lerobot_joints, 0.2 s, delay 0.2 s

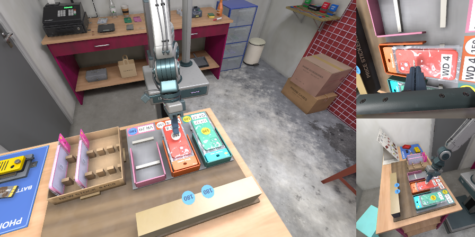R joints 27 13 17 129 3 16 74, 503 -69 101, 38 1 -92, -92 -3 -38, 0. Torso joints 517. Base. Camera 899 -163 595, -67 18 -73, 26 96 -1
{"j1.pos": 27.2, "j2.pos": 13.1, "j3.pos": 17.5, "j4.pos": 129.4, "j5.pos": 3.3, "j6.pos": 16.0, "j7.pos": 74.4, "grip.pos": 0, "t1.pos": 517.1, "forward.pos": 0.0, "left.pos": 0.0, "turn_left.pos": 0.0}

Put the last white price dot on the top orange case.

{"j1.pos": 25.8, "j2.pos": 14.0, "j3.pos": 16.3, "j4.pos": 129.2, "j5.pos": 2.2, "j6.pos": 16.3, "j7.pos": 75.5, "grip.pos": 0, "t1.pos": 517.1, "forward.pos": 0.0, "left.pos": 0.0, "turn_left.pos": 0.0}
